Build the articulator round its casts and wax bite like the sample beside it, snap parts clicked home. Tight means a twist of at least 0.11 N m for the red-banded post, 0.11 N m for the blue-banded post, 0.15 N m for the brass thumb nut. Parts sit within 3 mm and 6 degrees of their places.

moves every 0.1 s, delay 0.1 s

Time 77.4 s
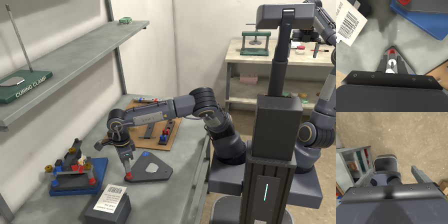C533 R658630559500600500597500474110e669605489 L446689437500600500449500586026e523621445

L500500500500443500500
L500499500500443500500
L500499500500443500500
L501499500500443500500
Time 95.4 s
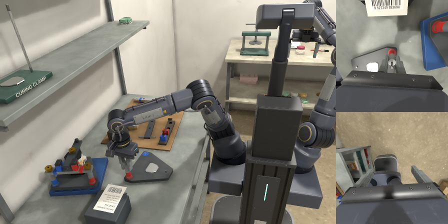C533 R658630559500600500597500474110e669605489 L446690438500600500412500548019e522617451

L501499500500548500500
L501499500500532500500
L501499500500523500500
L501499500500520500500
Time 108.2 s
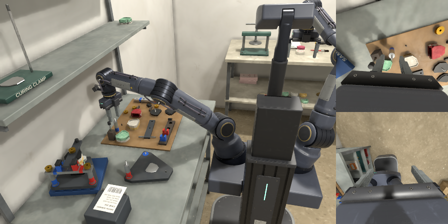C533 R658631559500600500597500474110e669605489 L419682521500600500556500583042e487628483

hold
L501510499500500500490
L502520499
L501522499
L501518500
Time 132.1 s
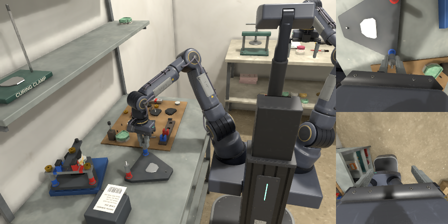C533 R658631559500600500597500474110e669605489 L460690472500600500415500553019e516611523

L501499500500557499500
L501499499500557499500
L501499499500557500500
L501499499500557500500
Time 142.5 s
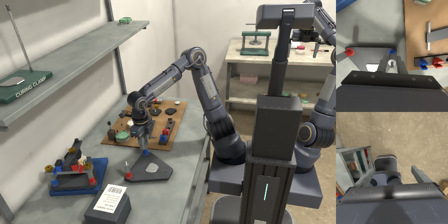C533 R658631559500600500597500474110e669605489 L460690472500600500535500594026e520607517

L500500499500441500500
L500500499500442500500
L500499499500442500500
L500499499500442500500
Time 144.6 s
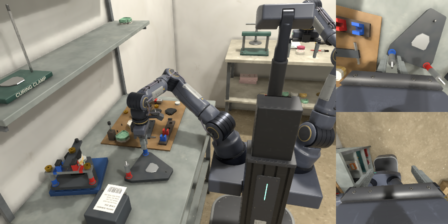C533 R658631559500600500597500474110e669605489 L461690472500600500489500401019e492642542

L500500499500502500500
L500500499500519500492
L500500499500540500500e511482497
L500500499500551500500
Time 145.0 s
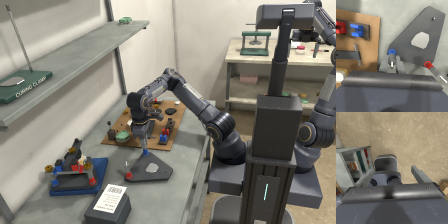C533 R658631559500600500597500474110e669605489 L461690472500600500478500403019e493640542

L500500499501555500500e517475492
L500500500501554500500
L500500500501555500500e518476489
L500500500501554500500
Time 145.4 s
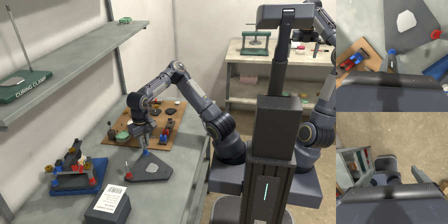C533 R658631559500600500597500474110e669605489 L460690472500600500415500448019e501630539

L500500500501554500500
L500500500501555500500e518476482
L501500500501555500500
L501500500501554500500
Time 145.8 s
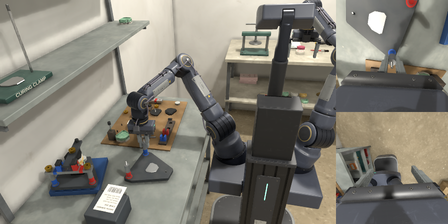C533 R658631559500600500597500474110e669605489 L460690472500600500403500526019e508620533

L501500500501555500500
L501500500501555500500
L501500499500553500500
L501500499500554499500
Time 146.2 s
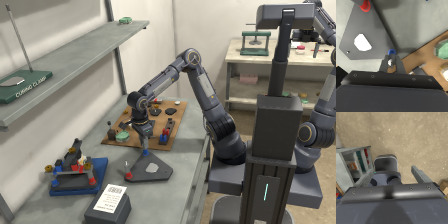C533 R658631559500600500597500474110e669605489 L460690472500600500452500588019e516611523

L501500499500554499500
L501500499500555500500
L501500499500555500500
L501500499500554500500
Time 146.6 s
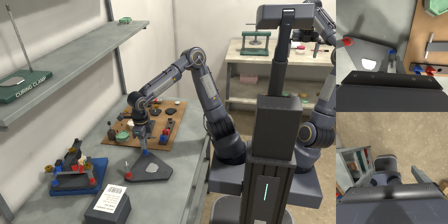C533 R658631559500600500597500474110e669605489 L460690472500600500531500595019e520607516

L501500499500554500500
L501500499500543500500
L501500499500529500500
L500500499500521500500
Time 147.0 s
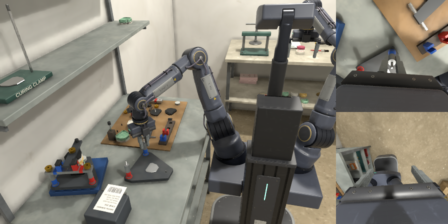C533 R658631559500600500597500474110e669605489 L460690472500600500587500549019e522606514

L500500499500519500500
L500500499500518500500
L500500499500518500500
L501500499500513500500
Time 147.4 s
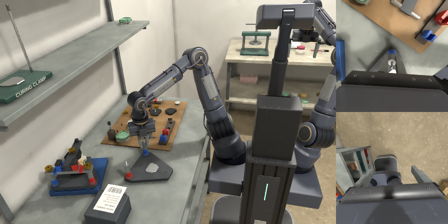C533 R658631559500600500597500474110e669605489 L460690472500600500598500521019e522606513

hold
hold
L500500499500500500510
L500500499500500500509
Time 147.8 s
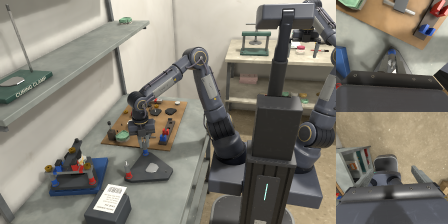C533 R658631559500600500597500474110e669605489 L460690472500600500599500510019e522606513

hold
hold
L501499500
L502490503500501500500
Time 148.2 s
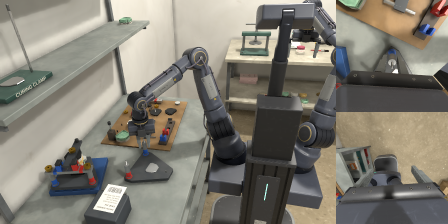C533 R658631559500600500597500474110e669605489 L460690472500600500599500510028e522606513

L504481509500502500500
L508480524500505500500
L513486539500507500540
L517492550500510500540
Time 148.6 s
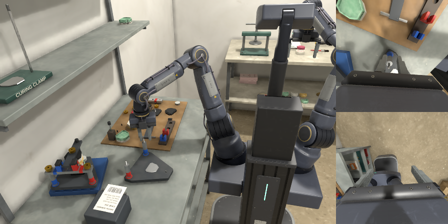C533 R658630559500600500597500474110e669605489 L463684480500600500600500505028e523608522

L520495554500512500540
L520498557501514499540
L520500557501515499540
L520502556501516500533
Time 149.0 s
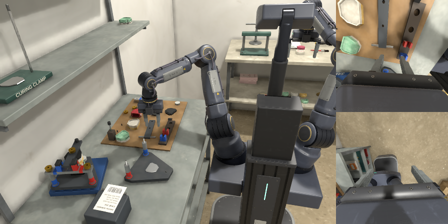C533 R658631559500600500597500474110e669605489 L470682504500600500599500486053e535615542

L520502557500516500500
L519503555500516499500e533511514
L519505557501516499500e532511511
L520507557501515500500e529510508
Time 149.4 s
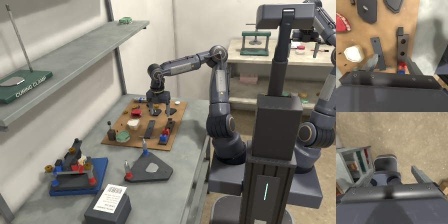C533 R658631559500600500597500474110e669605489 L478683529500600499593500463079e551620550

L519508556501515500500e527510506
L518510554501513500500e521510506
L516511548501510500500e517510506
L513513537500507500500e511509506
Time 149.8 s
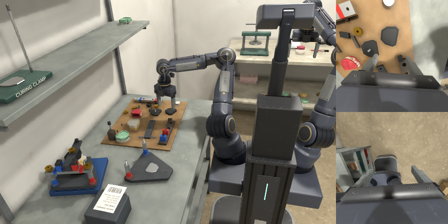C533 R658631559500600500597500474110e669605489 L485688553500600500583500445079e562624554

L510516528500505500500e507508506
L505515515501503500500e503506505
L502513505
L500509499
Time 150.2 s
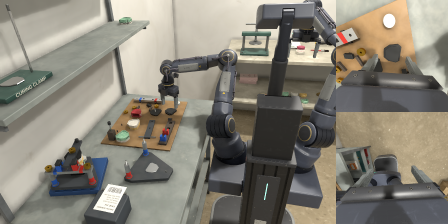C533 R658631559500600500597500474110e669605489 L488694564500600500579500439079e566628557

L500505499
L499502499
L500501499
hold
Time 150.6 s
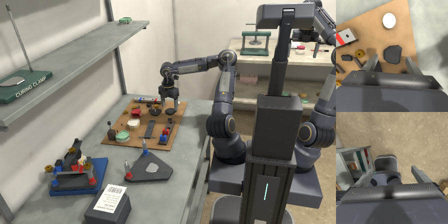C533 R658631559500600500597500474110e669605489 L488697564500600500580500439079e566628557

L500500499
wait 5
L499499498
hold
hold
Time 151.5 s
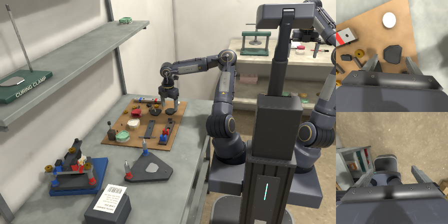C533 R658631559500600500597500474110e669605489 L488697564500600500580500439079e565628557

hold
L501510499500500500490
L501518499500499500500
L500514499e499507506
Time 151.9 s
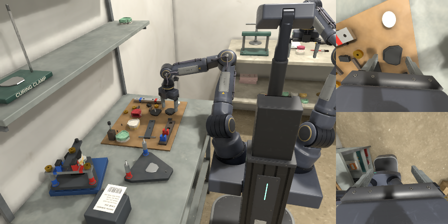C533 R658631559500600500597500474110e669605489 L488700564500600500580500440079e565629558

L500506500
hold
hold
L500499499500500500482
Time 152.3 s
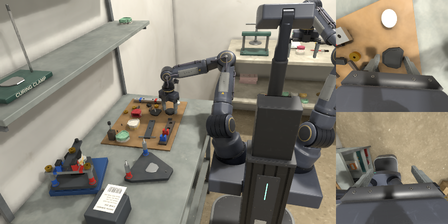C533 R658631559500600500597500474110e669605489 L488703564500600500580500440069e565630559

hold
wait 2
L500499499500500500494
L500495499
L500490499
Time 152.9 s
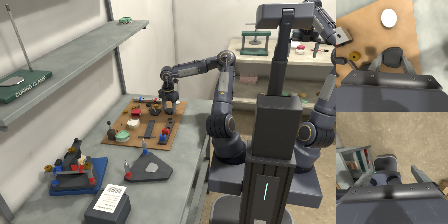C533 R658631559500600500597500474110e669605489 L488703564500600500580500440056e565630559

L501485499
L501483499
L500489499
hold
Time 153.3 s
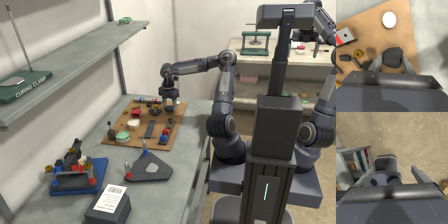C533 R658631559500600500597500474110e669605489 L488697564500600500580500440056e566628557

hold
hold
L502491490500495500500e503501500
L503484478500488500500e506499498
